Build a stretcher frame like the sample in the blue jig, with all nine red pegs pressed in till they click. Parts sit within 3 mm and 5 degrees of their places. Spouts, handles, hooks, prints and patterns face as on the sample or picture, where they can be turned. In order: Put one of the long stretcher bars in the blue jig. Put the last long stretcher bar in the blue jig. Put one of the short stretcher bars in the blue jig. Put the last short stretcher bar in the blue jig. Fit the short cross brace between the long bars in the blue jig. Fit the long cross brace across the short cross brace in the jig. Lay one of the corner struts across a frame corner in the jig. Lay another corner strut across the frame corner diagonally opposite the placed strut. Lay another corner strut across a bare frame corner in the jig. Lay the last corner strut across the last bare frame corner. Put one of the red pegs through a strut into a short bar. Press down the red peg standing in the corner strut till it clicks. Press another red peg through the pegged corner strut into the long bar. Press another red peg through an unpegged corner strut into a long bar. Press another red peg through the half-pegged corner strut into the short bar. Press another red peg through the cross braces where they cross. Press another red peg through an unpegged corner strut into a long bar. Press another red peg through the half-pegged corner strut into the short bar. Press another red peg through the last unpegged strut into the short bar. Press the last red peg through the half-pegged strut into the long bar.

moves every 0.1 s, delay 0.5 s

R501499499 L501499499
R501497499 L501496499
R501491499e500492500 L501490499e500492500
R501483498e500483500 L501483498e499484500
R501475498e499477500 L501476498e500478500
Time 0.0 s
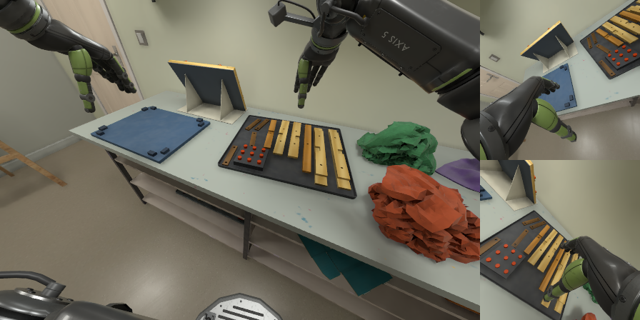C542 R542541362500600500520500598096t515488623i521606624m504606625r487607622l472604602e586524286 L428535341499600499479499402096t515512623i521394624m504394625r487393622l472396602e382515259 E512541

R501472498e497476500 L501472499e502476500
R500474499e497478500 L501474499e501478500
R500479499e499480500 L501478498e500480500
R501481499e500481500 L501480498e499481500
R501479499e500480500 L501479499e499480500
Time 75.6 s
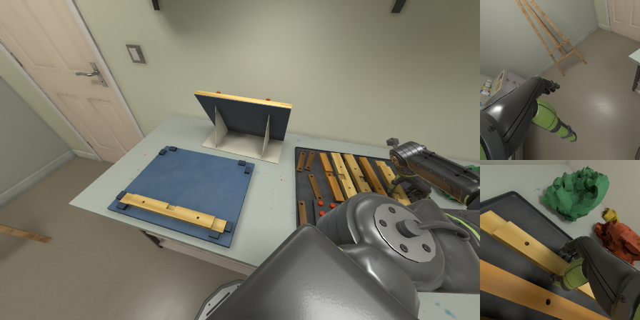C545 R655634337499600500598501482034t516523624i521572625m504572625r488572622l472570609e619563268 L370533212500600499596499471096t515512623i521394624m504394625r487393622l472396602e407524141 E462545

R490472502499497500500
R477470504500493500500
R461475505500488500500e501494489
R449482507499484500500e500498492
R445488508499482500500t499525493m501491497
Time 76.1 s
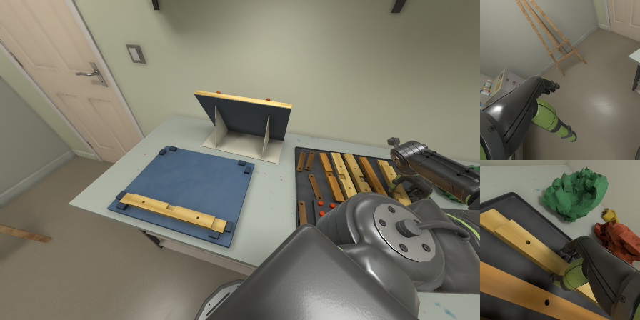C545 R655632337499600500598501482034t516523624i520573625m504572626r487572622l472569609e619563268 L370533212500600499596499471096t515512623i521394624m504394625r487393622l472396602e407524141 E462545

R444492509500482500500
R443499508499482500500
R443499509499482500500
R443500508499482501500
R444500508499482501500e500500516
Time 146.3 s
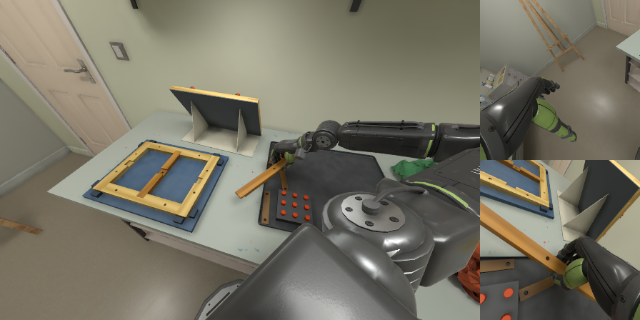C545 R536616356495600499431497573025t516526624i521566626m504565625r487564622l473562609e613543294 L370533212500600500596499471096t515512623i521394624m504394625r487393622l472396602e407523141 E462545

R445499501500514501500
R445499500500514501500
R444499500501514501500
R445500499501514501500e433517529
R445500499500514501500e431511523
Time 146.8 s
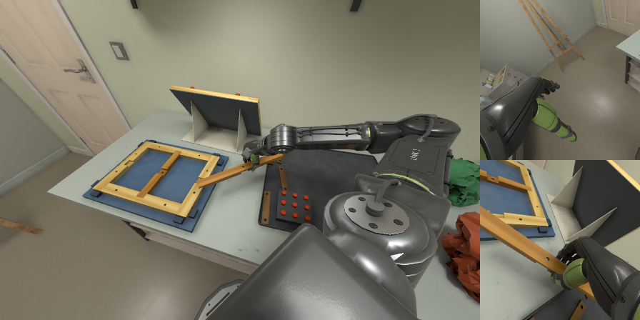C545 R507616356493600501452496588025t515526624i521566626m504565625r487565622l473562609e600555318 L370533212500600499596499471096t515512623i521394624m504394625r487393622l472396602e407523141 E462545

R445499500500513501500
R445499499501513501500
R445499499501514501500
R446501499501514501500
R447502499501513501500
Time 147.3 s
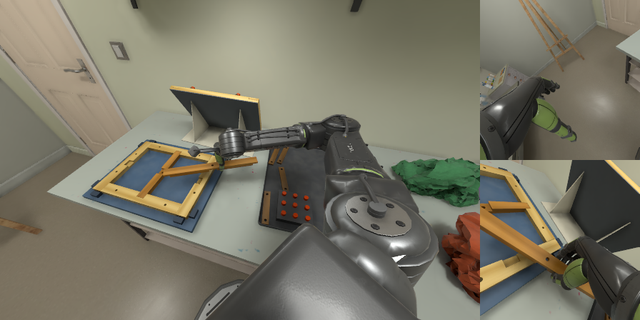C545 R478616356492600504477495597025t515526624i521566626m504565625r487565622l473562609e568567338 L370533212500600499596499471096t515512623i521394624m504394625r487393622l472396602e408523141 E462545

R448502499501512501500e438502485
R454502499501511501500t500523493m501495499e446498483
R463502500501510501500
R472503500501508502500
R479502500501505502500
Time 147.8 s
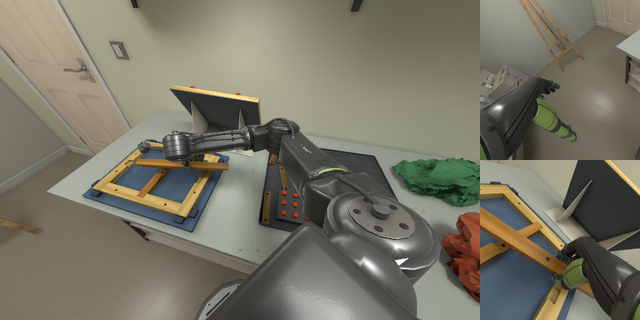C545 R449616357493600506502494600025t515526624i521566626m504565625r487565622l473562609e532571342 L370533212501600499596499471096t515512623i521394624m504394625r487393622l472396602e408523141 E462545

R488502500502503501500
R494504500
R498505500501500501500
R501505500
R502502500501500501500
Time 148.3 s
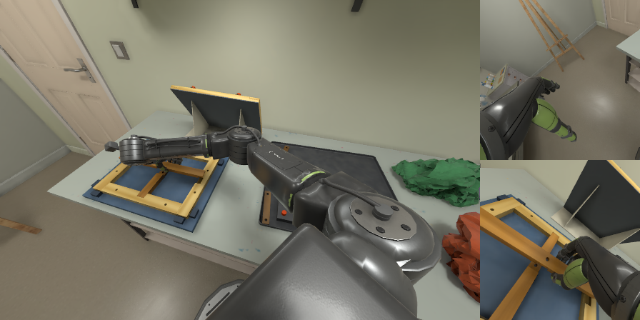C545 R427618356493599509520493598025t515526624i521566626m505566626r487565622l473562609e505572333 L370533212501600499596499471096t515512623i521394624m504394625r487393622l472396602e409523141 E462545

hold
hold
hold
hold
Rt501522493r501495498
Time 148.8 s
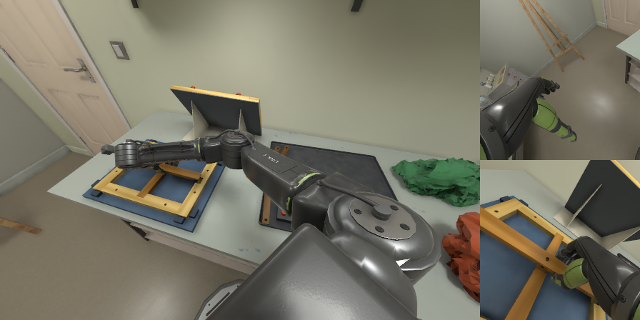C545 R424621357492599511522491597025t515526624i521566626m505566626r487565622l473562609e500573330 L370533212501600499596499471096t515512623i521394624m504394625r487393622l472396602e408523141 E462545

R503498499
R504498499
R503499500
Rr500497499
hold
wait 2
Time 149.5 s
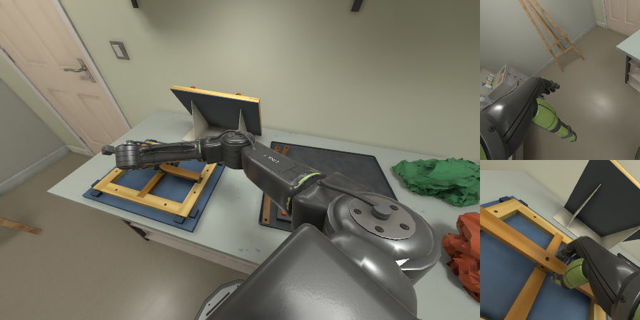C545 R425621356492599511522491597025t516526624i521566626m505565625r488564621l473562609e501573330 L370533212501600499596499471096t515512623i521394624m504394625r487393622l472396602e408523141 E462545

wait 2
R501499500
R502502501499500501500
R502504501
R502504501500500502500
R501504500501500503500
R502504499501500503500
R503502496
R504500495500502501500
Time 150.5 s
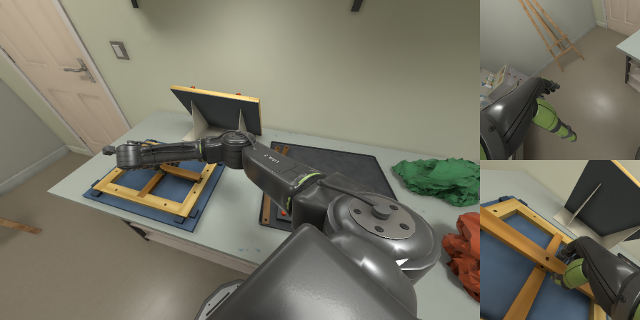C545 R425621357492599511522491597025t516526624i521566626m505566626r487565621l473562609e501574331 L370533212501600499596499471096t515512623i521394624m504394625r487393622l472396602e408523141 E462545

R504499495l500499499
R503500498500502499500
R502502502499501498500
R500502502499500498500
R498501500500498499500
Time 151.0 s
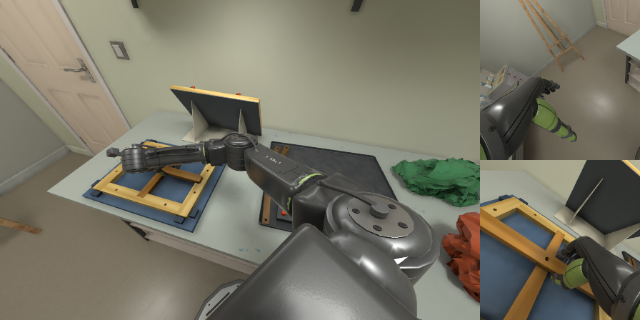C545 R425624356488599511522492597025t516526624i521566626m505566626r487565621l473562609e503576331 L370533212501600499596499471096t515512623i521394624m504394625r487393622l472396602e408523141 E462545

R498500498500498499500
R501500500500500499500
R503500501499501499500
R505501502499502498500
R503502501500502498500
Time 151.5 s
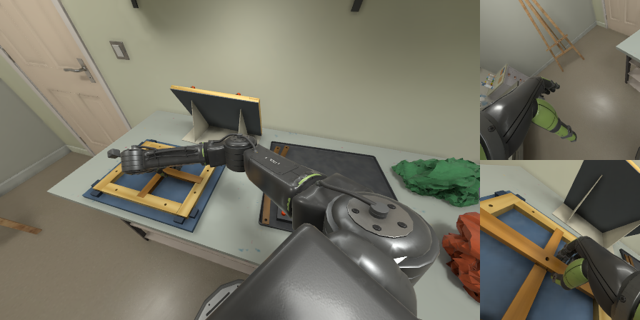C545 R426625356491599511525492597025t515526624i521566626m505566626r487565621l473561609e502576330 L370533212501600499596499471096t515512623i521394624m504394625r487393622l472396602e408523141 E462545

R501502500500500498500
R499501498500498498500
R498500497499497499500
R500501499498499500500
R502501503497502500500
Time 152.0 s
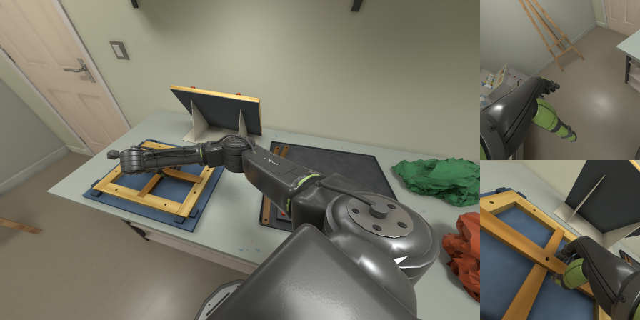C545 R426626356493599510524492597025t516526624i521566626m505566626r487565621l473561609e501576330 L370533212501600499596499471096t515512623i521394624m504394625r487393622l472396602e408523141 E462545

R503501503496502500500
R502500500496499501500e501498502
R501499497497497502500
R500500498497499501500
R501502501497501500500
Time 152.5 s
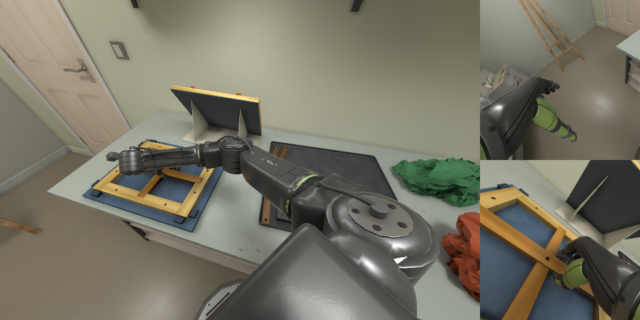C545 R426627356496600508523493597024t516526624i521566626m505566626r487565621l473561609e499576329 L370533212501600499596499471096t515512623i521394624m504394625r487393622l472396602e408523141 E462545

R501502501498501499500
hold
hold
hold
hold
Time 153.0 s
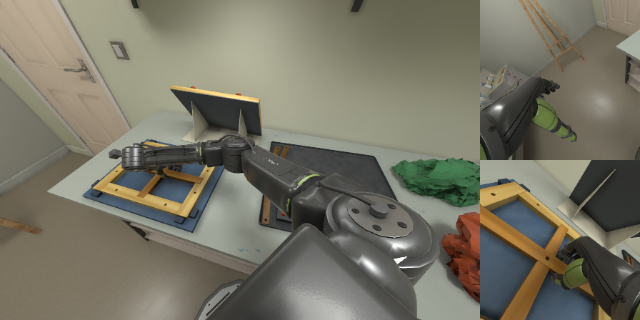C545 R426628356495600502522499597024t516526624i521566626m505566626r487565621l473561608e500576329 L370533212501600499596499471096t515512623i521394624m504394625r487393622l472396602e408523141 E462545

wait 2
R501500501t500511497i500493498m500497499r500498499
Rt500499500i500499500m500499500r500499500
R501499500t500498500i500502500m500502500r500502500l500502500
Rt500497500i500505500m500505500r500505500l500505500
Rt500495500i500508500m500508500r500508500l500512501
R502498500l499511501
R502495500t499498500i500503500m499505500l499508500
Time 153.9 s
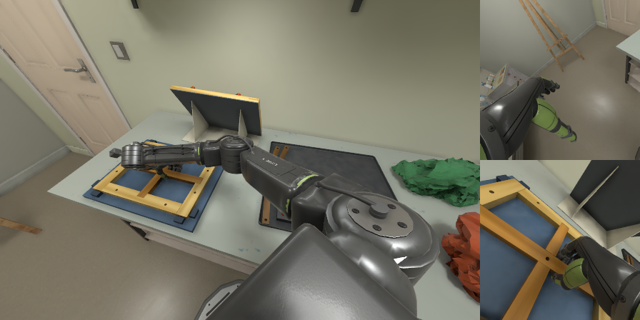C545 R426629356496600500523501597025t516526624i521566626m505566626r487565621l473561608e499576329 L370533212501600499596499471096t515512623i521394624m504394625r487393622l472396602e408523141 E462545

R501491500500500499500t499501500m499502500
R501486500500500498500i500499500m500499500
R501483500500500498500t500501500l500501500
R501485500499500498500m500499500
R501489500
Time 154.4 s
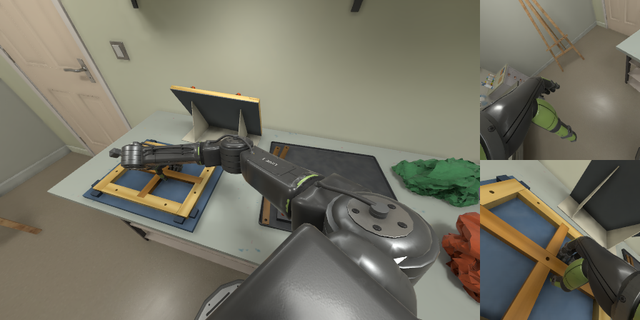C545 R426629356496600500523501597038t516520624i521573626m505573625r487572621l473572609e499576329 L370533212501600499596499471096t515512623i521394624m504394625r487393622l472396602e408523141 E462545

R501494500500500499500
R501497500
hold
hold
hold
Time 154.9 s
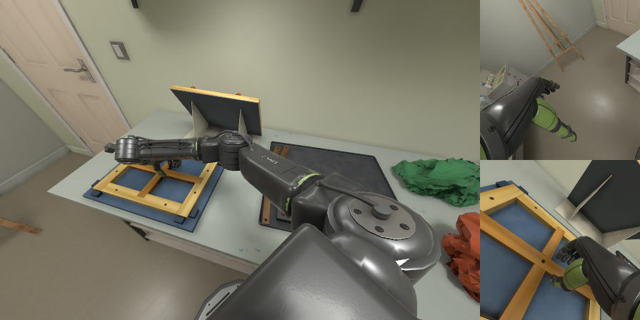C545 R426622356499600500523500597037t515521624i521573626m504573625r487573621l472575609e498573329 L370533212501600499596499471096t515512623i521394624m504394625r487393622l472396602e408523141 E462545

Rt500497501i499505501m500496498r500499500
Rt500487502i498515502m501483487r501488495l501494499
Rt500476500i496525499m501475471r502471476l504477491
Rt500472498i495526497m502476456r502469457l507463469
Rt500479497m501487467r503482454l505472459
Rm501496480r501495470l502488463
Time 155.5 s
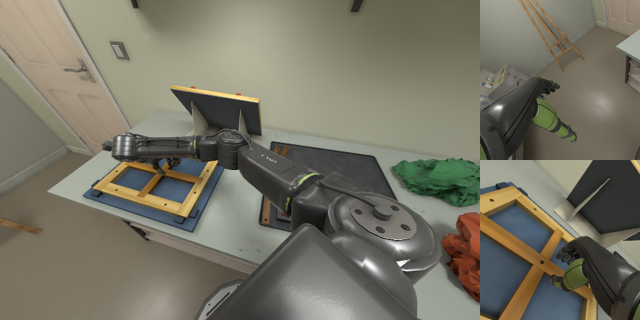C545 R426621356500600500523500597037t515521624i521573626m504573625r487573621l472575609e498572329 L370533212501600499596499471096t515512623i521394624m504394625r487393622l472396602e408523141 E462545

Rm501500492l500500481
Rr500501497l500501493
Rr500500498l500501497
hold
Rr500500499
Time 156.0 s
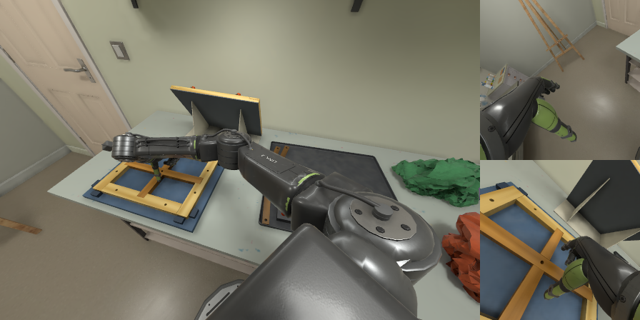C545 R426621356500600500523500597069t515490624i516604624m506543580r490540574l479538573e498572329 L370533212501600499596499471096t515512623i521394624m504394625r487393622l472396602e408523141 E462545

hold
R504499500t500509501i499485501
R509497501500498500500t500512501i499483498
R517495504500495500500t500513501i500486496e520497513
R529493507500492501500t500510497e534498520
R541492509500489501500t500505499e548498524
R550492511499486500500t500505498i500499500e558498523
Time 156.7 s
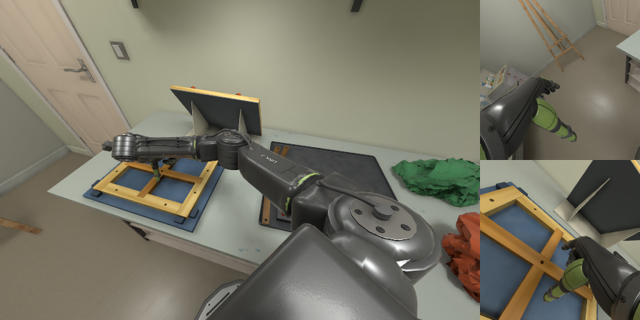C545 R426621356500600500523500597071t515488623i516605624m507543574r490540566l478539560e498572329 L370533212501600499596499471096t515512623i521394624m504394625r487393622l472396602e408523141 E462545

R555494512499485499500t500507502i500493500m500500499r500500499l501500499e565497519
R556496513500484500500t501500500i499500500m499500500r500500501l501500500e567496513
R556498512500484500500t500501499i500499500r500500501e569494507
R556498512500484500500t498498497i500504500e569491501
R556499512499484500500t496500497
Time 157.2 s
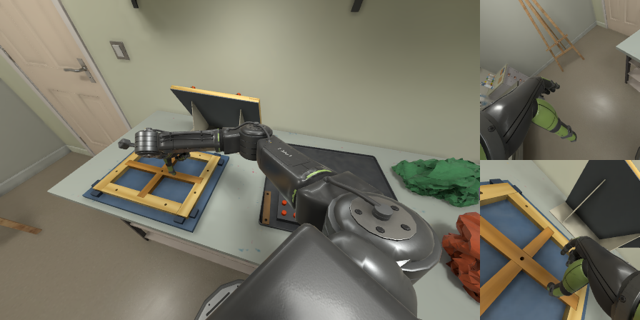C545 R440618359500600500509500600046t515504623i515587621m507543574r490540566l478539560e512571337 L370533212501600499596499471096t515512623i521394624m504394625r487393622l472396602e408523141 E462545

R557499513499485500500t497499498
R557499513500485500500
R557499513500484500500r500500499
R556499513499484500500t501500500
R556499513500484500500t502500500
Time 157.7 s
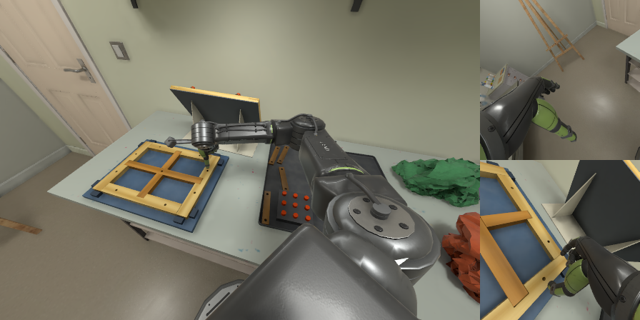C545 R469617366500600500480500598042t514507622i515586621m506543574r490540567l479539560e548568343 L370533212501600499596499471096t515512623i521394624m504394625r487393622l472396602e408523141 E462545

R556499513500484500500t503500500
R556499513500484500500
R556500513500484499500
R556500512500484499500
R555500512500484500500
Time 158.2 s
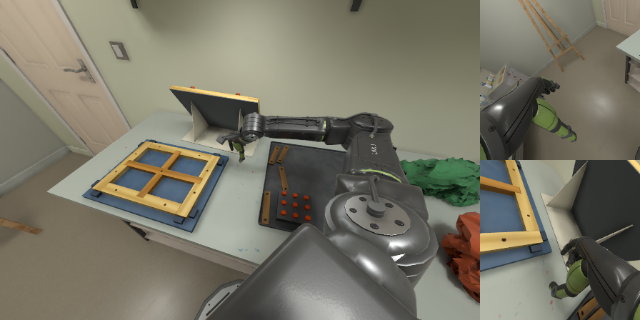C545 R498617373500600499453500588043t513507620i515587621m506543574r490540566l479539560e582562332 L370533212501600500596499471096t515512623i521394624m504394625r487393622l472396602e407523141 E462545

R555501512500484500500
R553504512500484500500
R548509511499485500500
R541512509499487500500
R532511507500490500500
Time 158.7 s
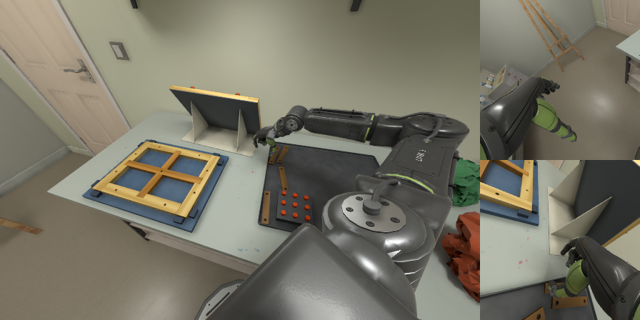C545 R528617380500600500429500571043t515507620i515587621m506543574r490540566l479539560e601554316 L370533212501600499596499471096t515512623i521394624m504394625r487393622l472396602e407523141 E462545

R523510506501492499500
R516508504500494499500
R511505502500496500500
R507503501500498500500
R504501501500499499500
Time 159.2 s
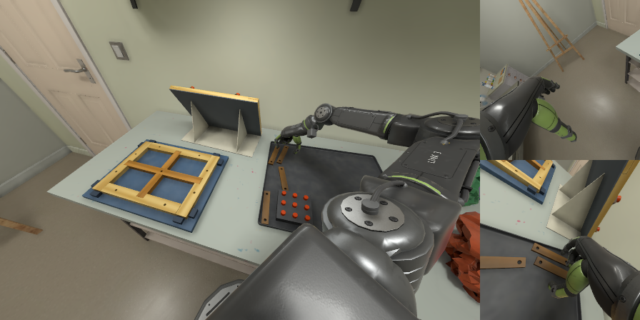C545 R554621386500600499414500551043t515507620i515587621m506543574r490540566l479539560e605551311 L370532212500600499596499471096t515512623i521394624m504394625r487393622l472396602e407523141 E462545

R501500500
hold
hold
hold
hold
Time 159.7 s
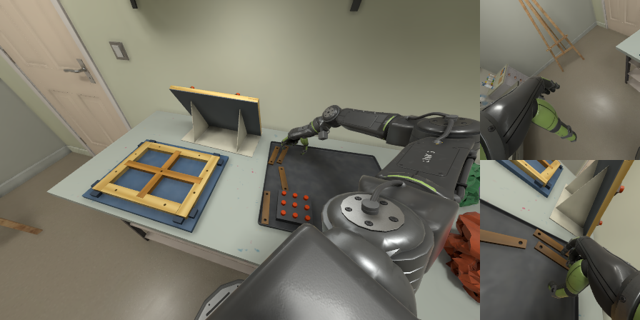C545 R561625387500600500410500544043t515507620i515587621m506543574r490540566l479539560e604552312 L370532212500600499596499471096t515512623i521394624m504394625r487393622l472396602e407523141 E462545

R499499500
R498499500
hold
R498500500
hold
R499499500
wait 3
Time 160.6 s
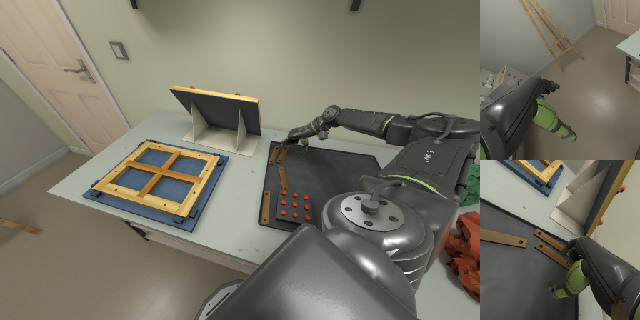C545 R561625387500600500410500544043t515507620i515587621m506543574r490540566l479539560e604552312 L370532212500600499596499471096t515512623i521394624m504394625r487393622l472396602e407523141 E462545

hold
R499504499
R500509499500501500500
R500514499
R500516499500501500500
R499513499500501500500
R500508500
R504504497
R509504495
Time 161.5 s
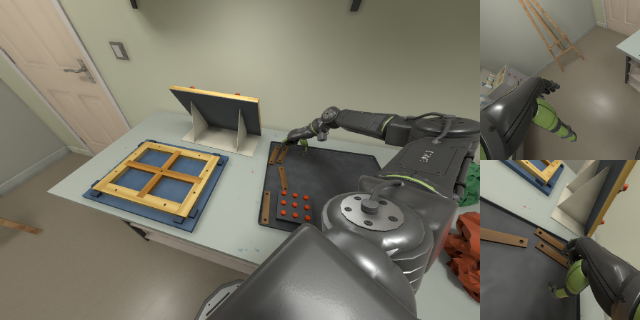C545 R561627387500600500410500544043t515507620i515587621m506543574r490540566l479539560e604552312 L370532212500600499596499471096t515512623i521394624m504394625r487393622l472396602e407523141 E462545

R514504493
R517503492
R516503492i501496501
R513503493i501495501e505500494
R507500495i501494501e505502495
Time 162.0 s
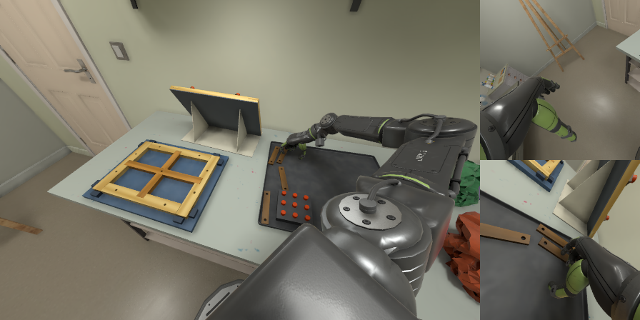C545 R562632387499600500411499545044t515507620i515588621m506543574r490540566l479539560e603553314 L370533212500600500596499471096t515512623i521394624m504394625r487393622l472396602e407523141 E462545

R503496498t500502497i501491494
R495492504t501510489i502486487
R487490508t501511487i501490488
R481492510t501510490i501491493
R479495511t501508495i500499498
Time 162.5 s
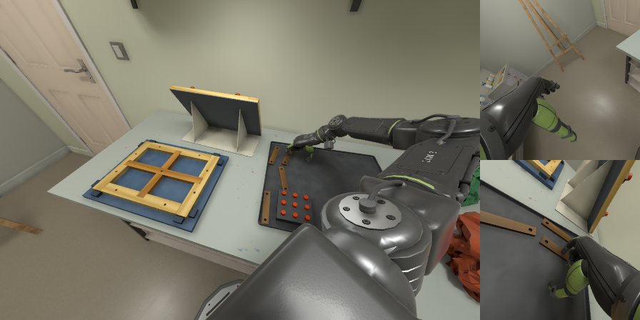C545 R568632384499600501411499546045t515507620i515591621m506543574r490540566l479539560e606551310 L370532212500600500596499471096t515512623i521394624m504394625r487393622l472396602e407523141 E462545

R483497509t500500499i500496499
R489498506t500501499i501493498m501500499r500500499l500500499
Rt500502500i500497500m501500500r500500501l500499500
Rt500501500i500499500r499500500
Rt501507499i501495499m500500498r500500498l500500498
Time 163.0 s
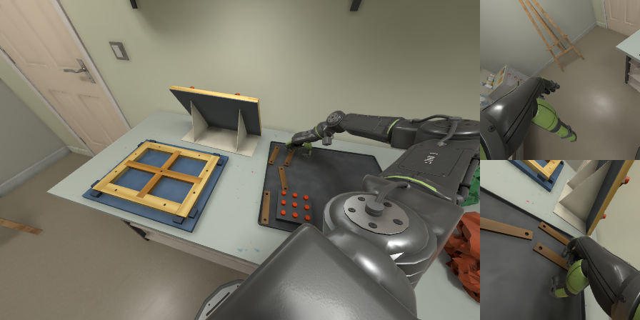C545 R565629386500600500411500545026t516518608i517574608m506543574r490540566l479539560e605552311 L370532212500600499596499471096t515512623i521394624m504394625r487393622l472396602e407523141 E462545

R499499500t500501500i500501500m499500500r500501500l500501500
Rm500500501r500500501l500500501
Ri499504501l500500501
Rm500500501
hold
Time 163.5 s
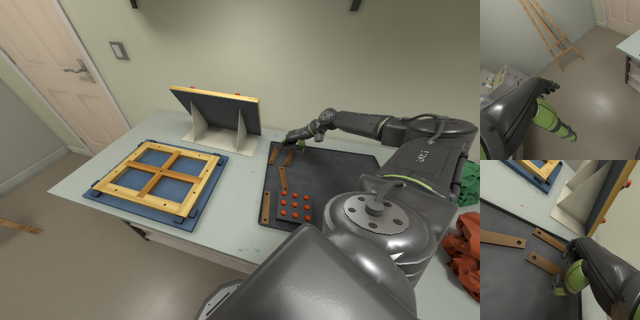C545 R560628388500600500411500545019t517522606i517569607m507543574r490540566l479539560e603553313 L370532212500600499596499471096t515512623i521394624m504394625r487393622l472396602e407523141 E462545

hold
R500504500
R500510499
R500517499500499500500
R500521499
R500517500
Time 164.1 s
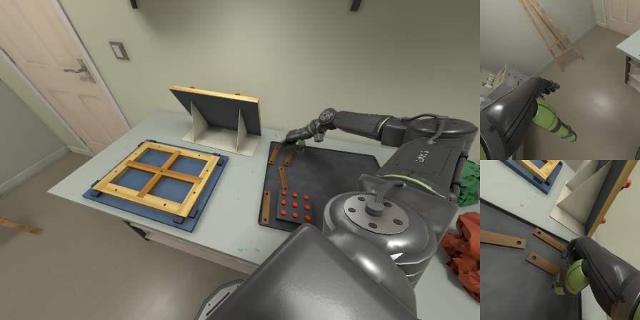C545 R560628388500600500411500545018t517523606i517570607m506543574r490540566l478539560e603553314 L370532212500600499596499471096t515512623i521394624m504394625r487393622l472396602e407523141 E462545

R500510500t501505500i501495500
R499504500
hold
R500501499i500496501
Rt500501500i500496501
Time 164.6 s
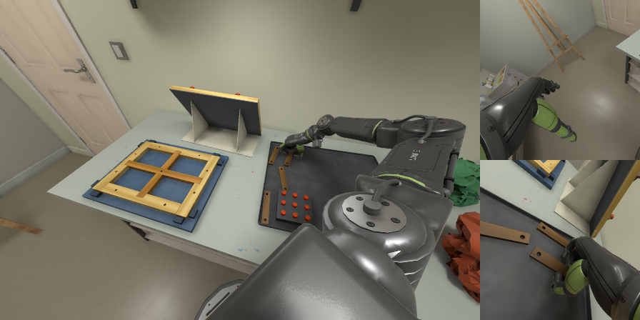C545 R560636388500600500410500545018t517523606i517570607m506543574r490540566l478539560e602555315 L370532212500600499596499471096t515512623i521394624m504394625r487393622l472396602e407523141 E462545

Rt500497500i500500501
Rt500500499i500499499m500500499r500500499l501500499
Rt500504498i500497498m500500497r500500497l501500497
Rt500506498i500495498
Rm500500497r500500497
Ri501495499m500500497r500500497l501500498
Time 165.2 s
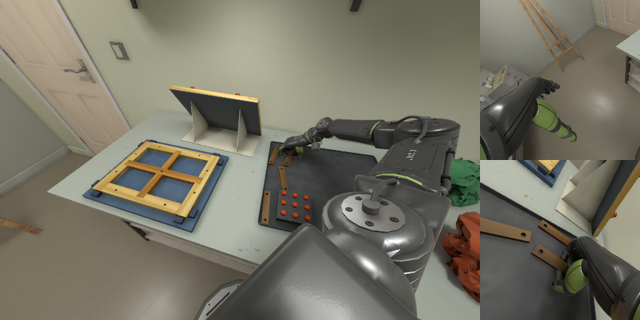C545 R560637388500600500411500545011t517528607i518564607m506543574r490540566l478539560e601555316 L370533212500600499596499471096t515512623i521394624m504394625r487393622l472396602e407523141 E462545

R500499500m500500497l501500498
R500494500m500500497r500500497l500500498
R499487500m500500497r500500497l500500498
R494477498
R487470493500501500500m500500497r500501497l500501498
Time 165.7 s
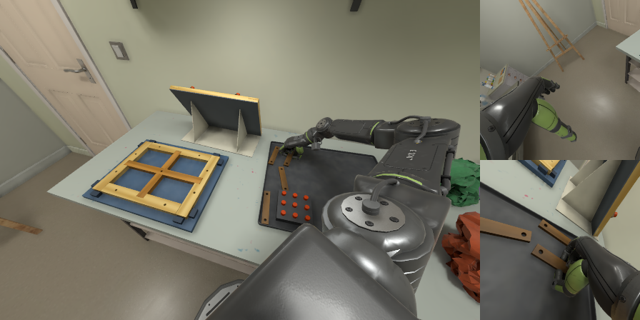C545 R560638388500600500411500545010t517529606i518564606m506543571r490540563l479539557e601555316 L370532212500600499596499471096t515512623i521394624m504394625r487393622l472396602e407523141 E462545

R473471485500504500500
R459476478500506500500
R451484475500507500500m500501498r500501499l500501499
R450490474500508500500
R449495474500508501500
